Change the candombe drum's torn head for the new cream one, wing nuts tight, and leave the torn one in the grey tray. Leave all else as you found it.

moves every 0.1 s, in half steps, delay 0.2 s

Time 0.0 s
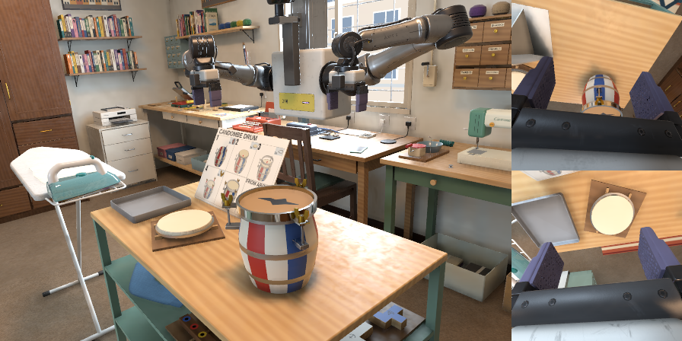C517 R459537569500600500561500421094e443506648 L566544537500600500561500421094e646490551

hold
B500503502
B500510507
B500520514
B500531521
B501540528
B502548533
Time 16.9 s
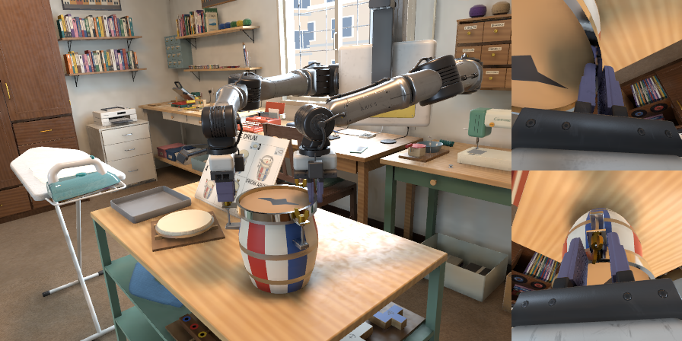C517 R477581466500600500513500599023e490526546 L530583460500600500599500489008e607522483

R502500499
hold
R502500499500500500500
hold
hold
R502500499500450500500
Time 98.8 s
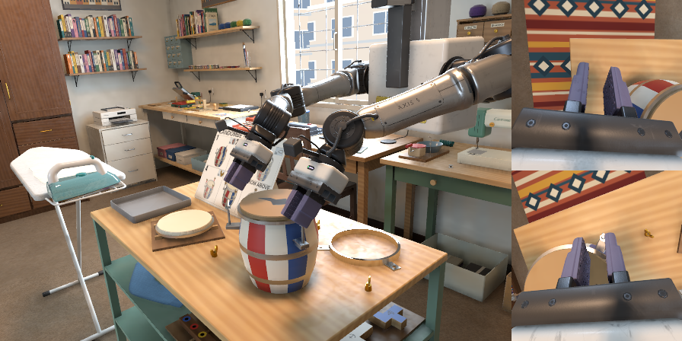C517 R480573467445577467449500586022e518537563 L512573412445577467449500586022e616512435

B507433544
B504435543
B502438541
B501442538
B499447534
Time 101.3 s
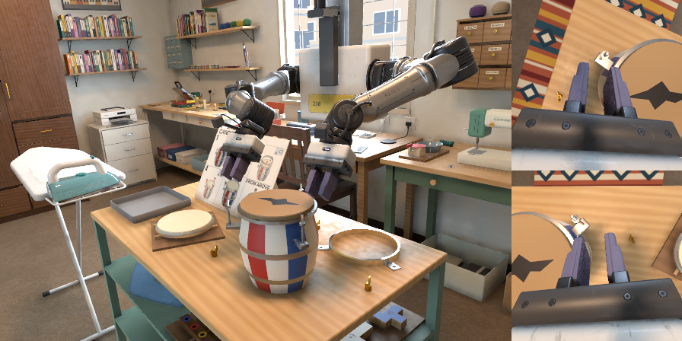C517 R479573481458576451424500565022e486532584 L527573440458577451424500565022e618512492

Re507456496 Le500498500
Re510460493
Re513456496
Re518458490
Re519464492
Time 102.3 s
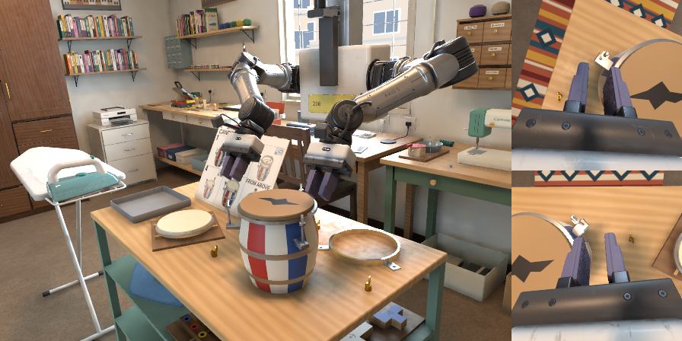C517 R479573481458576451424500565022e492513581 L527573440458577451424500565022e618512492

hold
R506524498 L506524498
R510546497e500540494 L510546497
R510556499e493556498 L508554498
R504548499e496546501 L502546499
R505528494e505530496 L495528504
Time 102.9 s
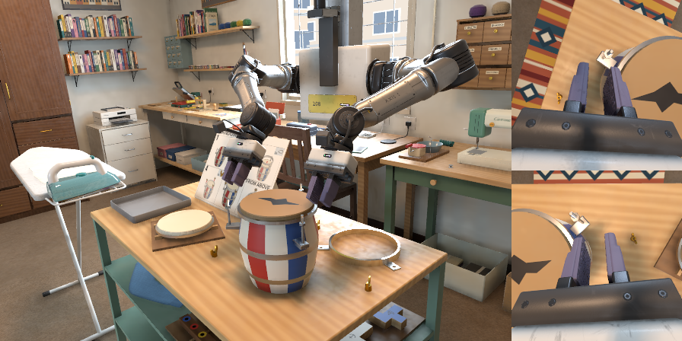C517 R480578480458577451424500565022e493517580 L528578439458577452424500565022e618515491

R511510488 L490510509
R513502488 L488500510
R512500490 L488500510
L493500506
hold
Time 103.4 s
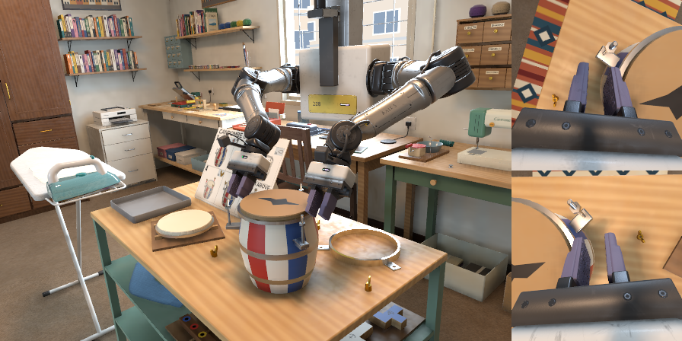C517 R483585478458577451424500565021e495525578 L527585441458577451424500565021e616518491

hold
R506484498 L495484504
R506466498 L495466506
R500454500 L490454507
R493454506499496498500 L483454513501498502500
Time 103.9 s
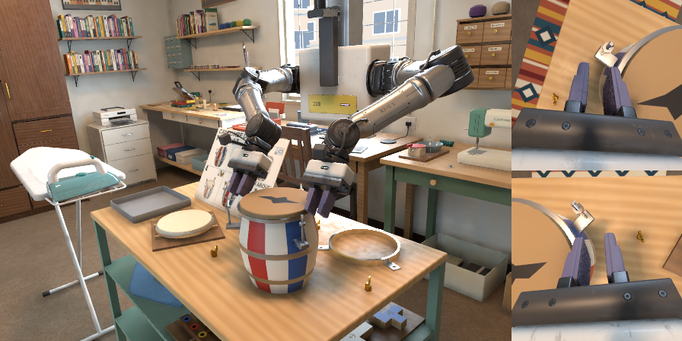C517 R483582478458577452425500566021e495524578 L527583441459577451424501565021e616517491

R469468522499492498500 L465466536501494502500
R442482538499490498500 L444480558501492502500e456478507
R425490549499488498500 L428488574501490502500
R420494553499488498500 L423492579502488501500
R422496554499486498500 L423496579502488499500
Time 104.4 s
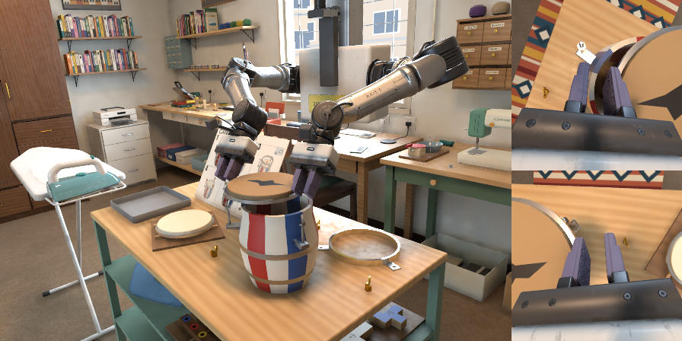C517 R473574484460577449421500562021e486516584 L519574449461577449421501561021e613512492

R422496554499486498500 L423496579500490500500
R422496552499486498500 L423496579501488502500e419494524
R422496552499486498500 L425496578501488502500e419494528
R426496551498488499500 L427494576501490502500e420496532
R435498547498488499500 L433496570501490502500e429498534
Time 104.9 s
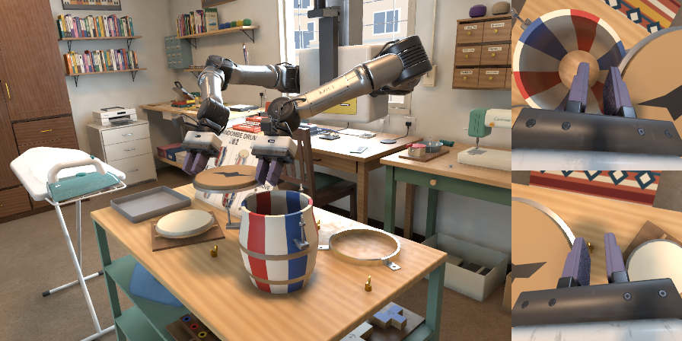C517 R447573501467577445414499551021e464513604 L497573472468577444414501550021e589509498

R451498533499490498500 L448498555501492502500
R469500522499494498500 L465498537
R490500507 L480498518502498501500
hold
hold
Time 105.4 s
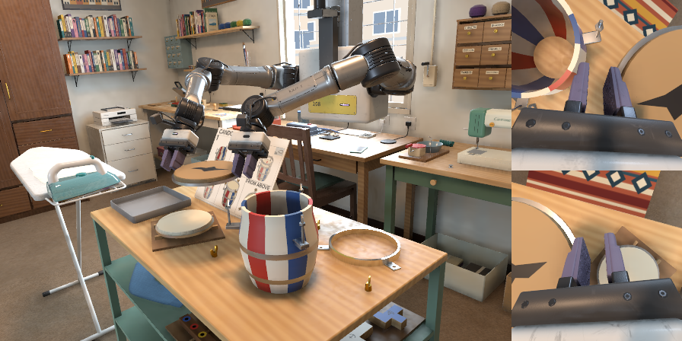C517 R434573510470576443411500546021e456514614 L486573484472577443411501545021e576510504

hold
hold
B500499499
B500498497
R506498498 B500496494
B499495492
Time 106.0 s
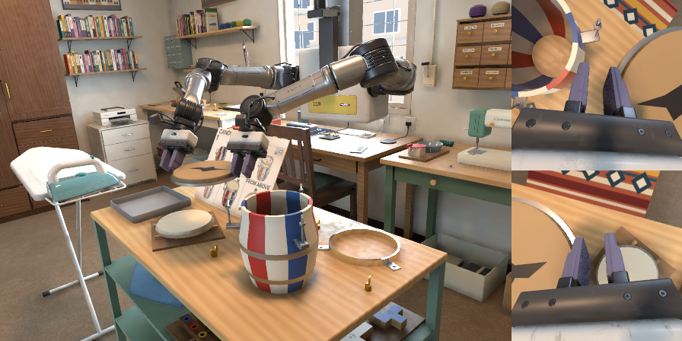C517 R434573510470576443411500546021e456514615 L485573484472577443411501545021e575510505

B498493490
L497500505 B499492488
B499491487
B499491487
B499490486
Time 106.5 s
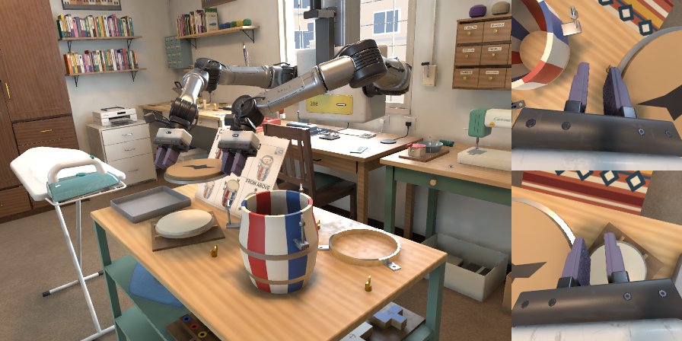C517 R426572520468576444413500550021e453514623 L476573492469577444413500549021e567510508

B499490486
B499491486
B499491487
B499492488
B500493489
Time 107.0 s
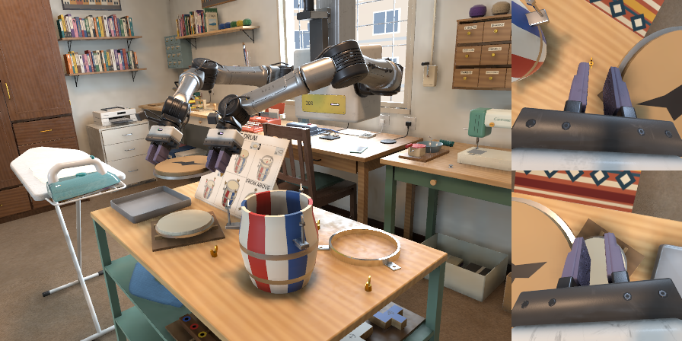C517 R418573531465576446416500554021e450514632 L467573501467577446415500553021e559510512

B500494491
B499495493
B500497496
hold
B500499499
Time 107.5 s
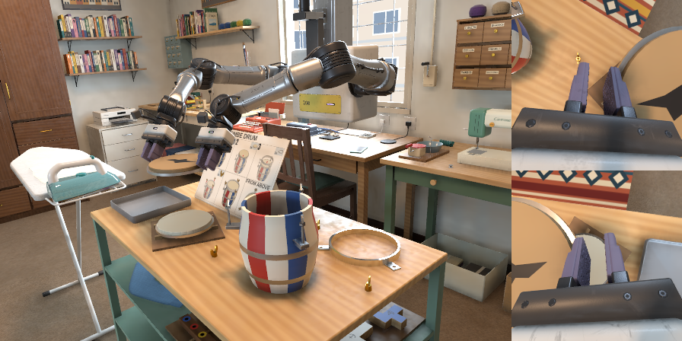C517 R412573540463576447418500557021e447514641 L460573508465577447417500556021e552510517

B500498497
B500496495
B500495493
B499494491
B499492489
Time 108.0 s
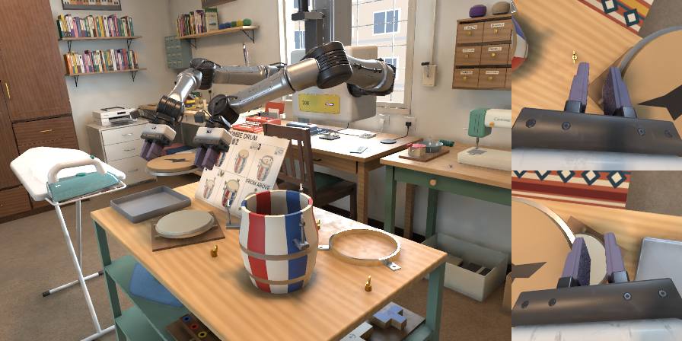C517 R410573543462576447419500558021e446514644 L457573510464577447418500557021e549510518

B500491488
B500491487
B500491486
B501490485
B501490486
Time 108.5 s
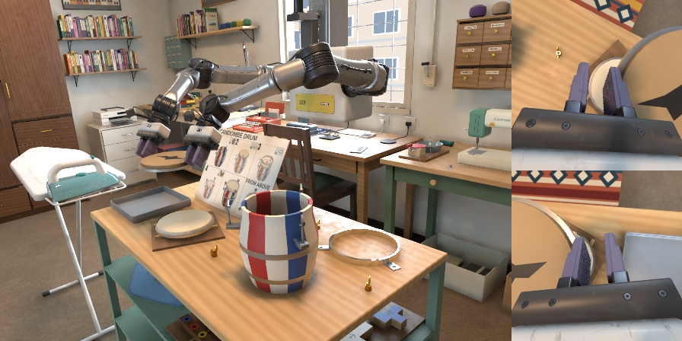C517 R403572554460576449421500561021e444514651 L449573519462577449420500560021e542510522

B500490487
B500491487
B500492488
B500493490
B501494492
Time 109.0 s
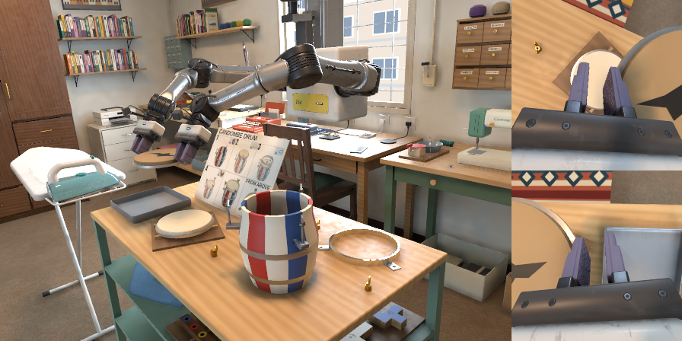C517 R395573568457576451425500566021e441514665 L438573531459577451424500565021e531510529

B501496493
B500497496
B500499498
B500499499
B500498497
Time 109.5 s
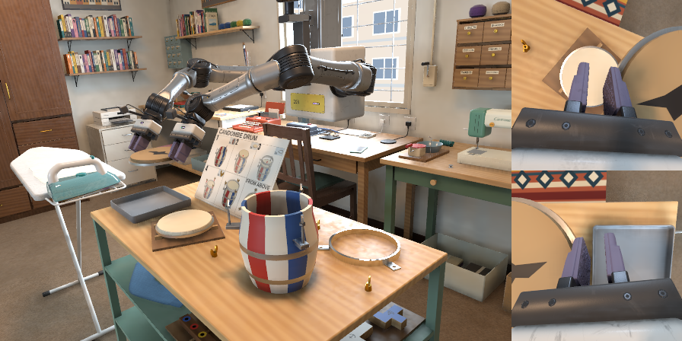C517 R392573574456576452426500567021e440514669 L435573535458577452425500566021e527510532

B500496495
B501495493
B501494491
B500492489
B501491487
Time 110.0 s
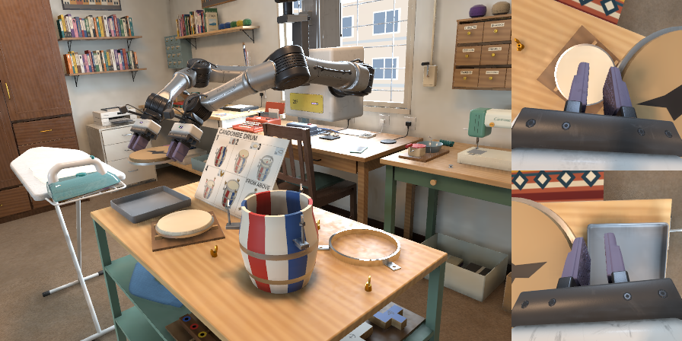C517 R389573578456576453427500569021e439514672 L431573539457577453426500568021e524510533

B502491486
B501490486
B501490486
B502490486
B502491486
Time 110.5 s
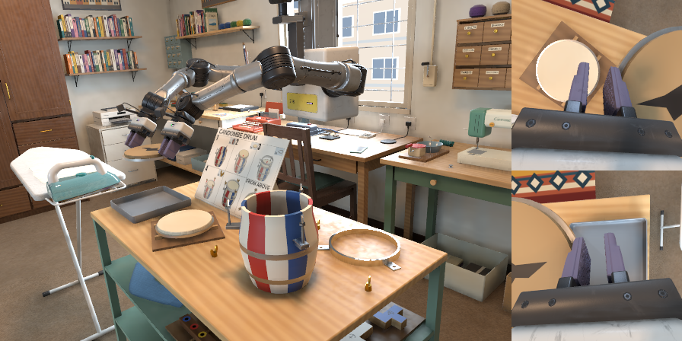C517 R383572591453576455431500572021e438514682 L423572550455577455430500571021e515510540

B502492487
B501492489
B501493491
B501495492
B501496494
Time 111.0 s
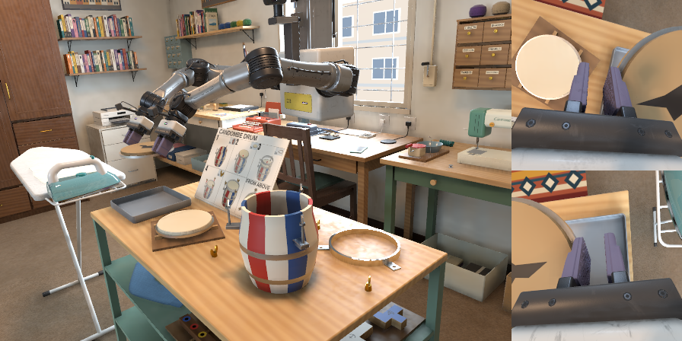C517 R377573604451576458434500575021e436514692 L415573561453577457433500575021e506510546

B501498496
B500499498
B500498497
B501495494
B502493490
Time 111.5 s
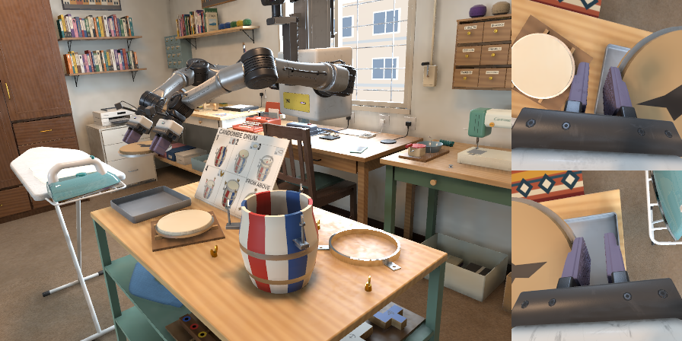C517 R375573609450576459436500577021e435514697 L412573565452577458435501576021e503510549

B502493489
B501494490
B501496494
hold
hold
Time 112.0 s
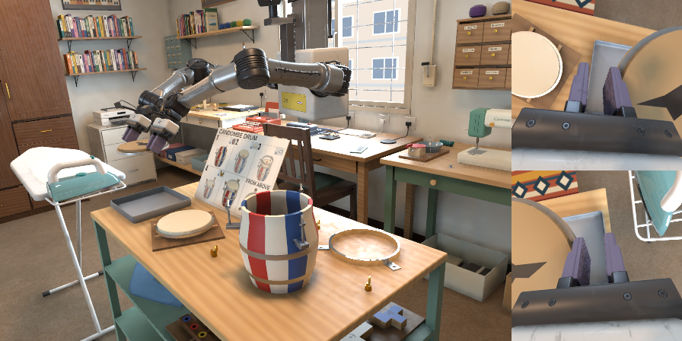C517 R371573618449576460438500579021e435514703 L407573573450577460437500578021e497510554

hold
hold
hold
L497498505
hold
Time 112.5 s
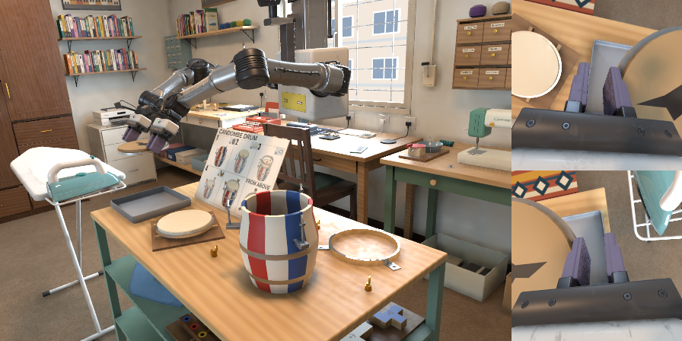C517 R371573618449576460439500579021e434514704 L406573573450577460438500578021e497510554

hold
hold
R505526494 L497524505
R505556494 L497554505
R507584496 L500582506
R505598496 L498598507
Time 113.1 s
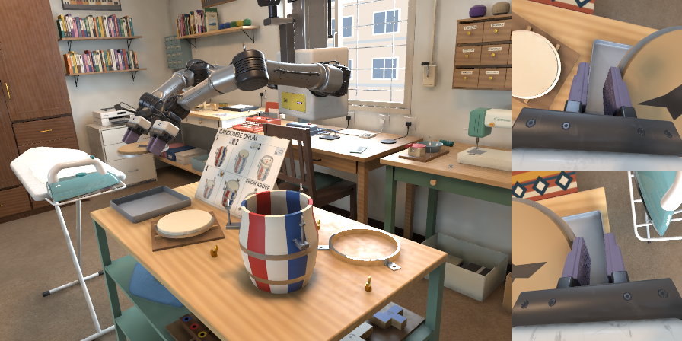C517 R370578618449576460439500579021e434517703 L406578573451577460437500578021e496513554

R505606496 L498606507e484560517
R505606496 L498606507
R505602496e509560474 L498600507
R507594496 L498592507
R507572494 L498570507
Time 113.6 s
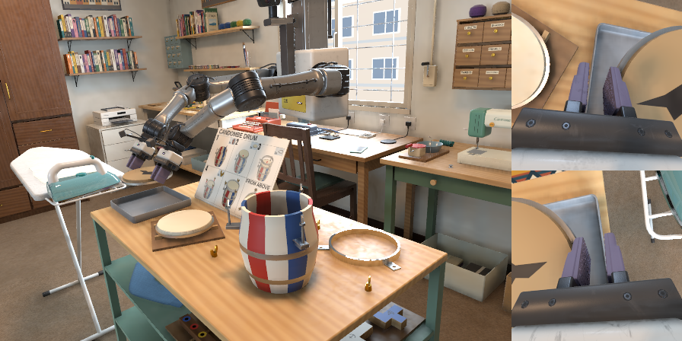C517 R370606619449576460438500579021e435534697 L406606574451577460438501578021e492530559

R505550496 L500548506
R505524494 L497522505
hold
hold
L497500505
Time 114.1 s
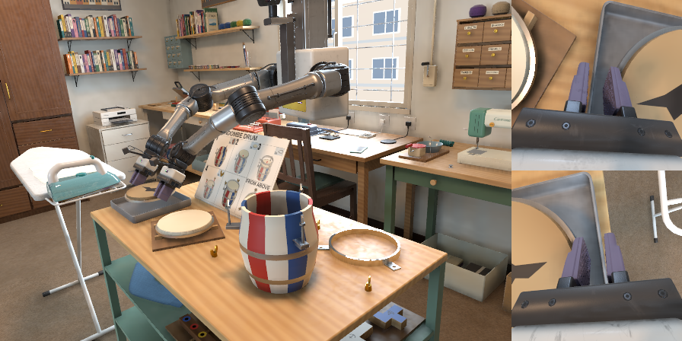C517 R371618619449576460438500579021e437542694 L407617574451577460438501578021e491538561

hold
hold
hold
R505510494 L497510505
R505524496 L498522507
R505530496 L498530507
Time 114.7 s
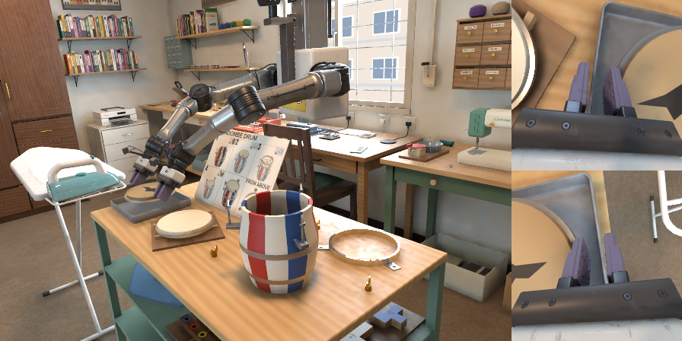C517 R371618619449576460438500579021e437542694 L407618574450577460438501578021e491538561

R505528494 L498528507
R505528494 L495528506
R505530494 L495528506
R505530496499498498500 L498526507501500502500
R505522494 L498522507
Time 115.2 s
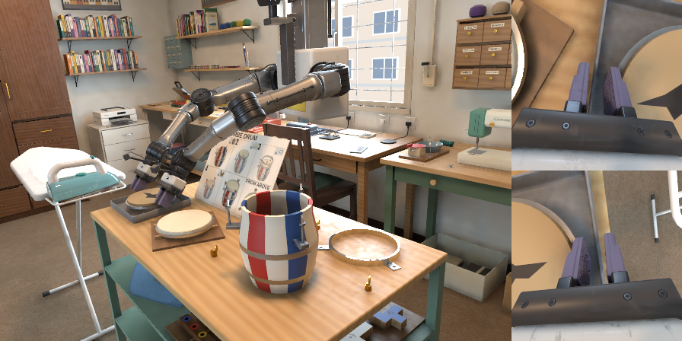C517 R370625619449576460438500579021e438548692 L406625574451577460438501578021e491544564

R505512494 L497512505
L497504505
hold
hold
R503502497 L501498502
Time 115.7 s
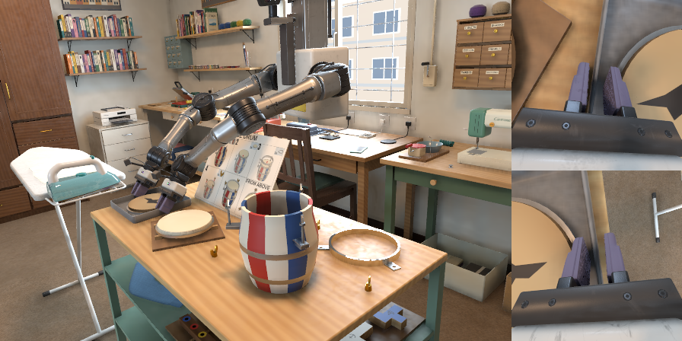C517 R370630619449577460438500579021e440552690 L406630574450577459437501578021e491548566

R500502500 L503498497
R499500502 L503500495
R497496505 L503496495
R499478502 L503478497
R499456502 L500458500
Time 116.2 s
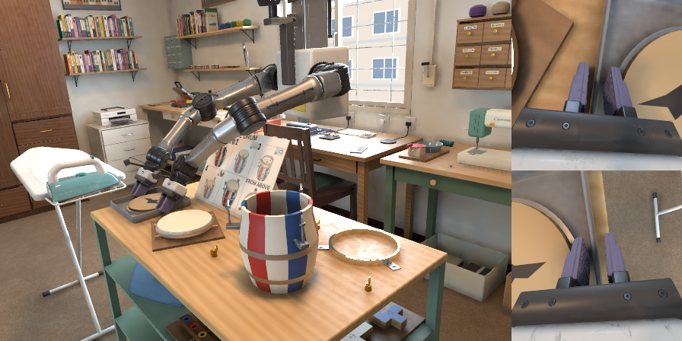C517 R370630620450577460438500578022e440552691 L407629574450577460438500578022e491547564

R497444509500502500500 L493448506500502500500e495460491
R499448523500506500494e479446535 L488446516499506498494e494460500
R501466558502514499500 L476460545501512498500e485474519
R502486591501520498487 L462478576501520498487
R502498620499526498500 L450488600500528500500
